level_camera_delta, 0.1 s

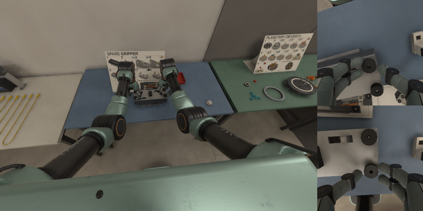R 45 624 502, 0 100 0, 100 0 9, 26, tips 0 -22 145, 12 22 146, -12 21 147. L -163 626 481, 0 100 0, -98 0 22, 26, tips 0 22 145, 12 -21 146, -12 -21 147. Base. Camera 1530, 0 84 54, 100 0 0

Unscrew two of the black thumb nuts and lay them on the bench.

R501504500500557500499t500500500i500499500m500500500 L500504500500556500501t500500501i500500500m500500500 B500500500
